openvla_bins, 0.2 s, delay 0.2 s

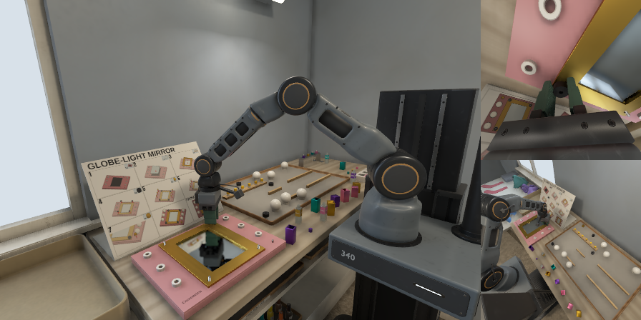R -96 194 850, 3 97 24, -12 25 -96, 23. Base. Camera 450, -3 -97 -25

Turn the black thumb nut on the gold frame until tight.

128 128 128 128 128 128 104 128 128 128
